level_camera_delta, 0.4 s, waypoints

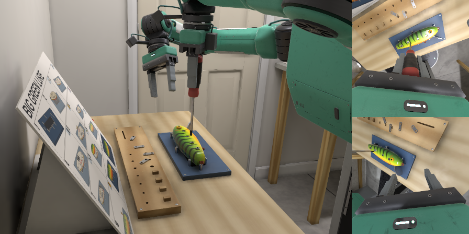R -30 276 992, 13 87 -48, -68 43 59, 70. L 50 195 793, 0 100 0, 32 0 95, 29. Base. Camera 387, 1 34 94, 100 -3 0

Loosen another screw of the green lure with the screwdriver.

R500500500 L496501513500608500490 B500500500
